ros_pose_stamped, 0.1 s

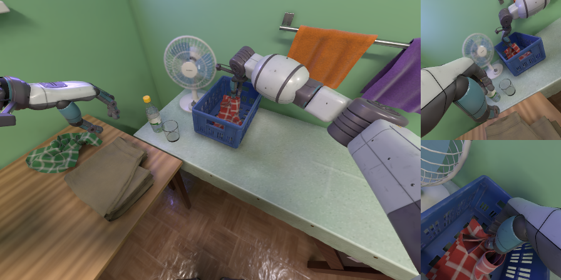R 921 -132 870, -15 6 -99, 94 -31 -16, 0, tips 21 44 154, 30 63 155, 4 64 155. L 548 327 1057, 15 -8 -98, -85 49 -17, 40, tips 22 -28 153, 30 -88 154, 6 -88 155. Base. Head 0 52. Camera 212 0 1384, 62 0 -78, 0 -100 0
right_pose: {position: {x: 0.9208, y: -0.1317, z: 0.8699}, orientation: {x: -0.809, y: -0.583, z: 0.043, w: 0.068}}
right_gripper: {position: 0.0000}
right_thumb: {thumb_x: 0.0209, thumb_y: 0.0442, thumb_z: 0.1543}
right_index: {index_x: 0.0302, index_y: 0.0633, index_z: 0.1548}
right_middle: {middle_x: 0.0041, middle_y: 0.0640, middle_z: 0.1547}
left_pose: {position: {x: 0.5477, y: 0.3270, z: 1.0571}, orientation: {x: -0.499, y: 0.862, z: -0.073, w: 0.046}}
left_gripper: {position: 0.0401}
left_thumb: {thumb_x: 0.0217, thumb_y: -0.0279, thumb_z: 0.1530}
left_index: {index_x: 0.0299, index_y: -0.0884, index_z: 0.1544}
left_middle: {middle_x: 0.0057, middle_y: -0.0884, middle_z: 0.1546}
base: {forward: 0.0000, left: 0.0000, turn_left: 0.000}
head: {pan: 0.001, tilt: 0.899}

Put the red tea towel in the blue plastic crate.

right_pose: {position: {x: 0.9229, y: -0.1372, z: 0.8609}, orientation: {x: -0.839, y: -0.539, z: 0.052, w: 0.053}}
right_gripper: {position: 0.0002}
right_thumb: {thumb_x: 0.0261, thumb_y: 0.0854, thumb_z: 0.1361}
right_index: {index_x: 0.0282, index_y: 0.0398, index_z: 0.1432}
right_middle: {middle_x: 0.0065, middle_y: 0.0514, middle_z: 0.1481}
left_pose: {position: {x: 0.5479, y: 0.3267, z: 1.0571}, orientation: {x: -0.499, y: 0.862, z: -0.074, w: 0.046}}
left_gripper: {position: 0.0402}
left_thumb: {thumb_x: 0.0216, thumb_y: -0.0278, thumb_z: 0.1530}
left_index: {index_x: 0.0299, index_y: -0.0881, index_z: 0.1546}
left_middle: {middle_x: 0.0057, middle_y: -0.0883, middle_z: 0.1547}
